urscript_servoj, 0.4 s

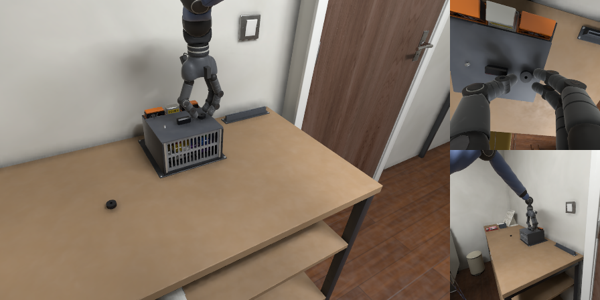R joints 117 7 -146 75 -46 36 -117, 948 -111 955, 1 -5 -100, 13 -99 5, 30, tips 0 -27 176, 15 26 178, -15 25 178. Torso joints 692. Base. Camera 187 274 1388, 70 -44 -56, -51 -86 4
servoj([2.0387, 0.1142, -2.5557, 1.3166, -0.7993, 0.6258, -2.0506])
rq_move(205)
set_thumb([0.000, -0.027, 0.176])
set_index([0.015, 0.026, 0.178])
set_middle([-0.015, 0.025, 0.178])
set_torso([0.692])
set_base([0.000, 0.000, 0.0000])

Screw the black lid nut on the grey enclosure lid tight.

servoj([2.0457, 0.1374, -2.5552, 1.3603, -0.7521, 0.5702, -2.7806])
set_base([0.000, 0.000, 0.0003])
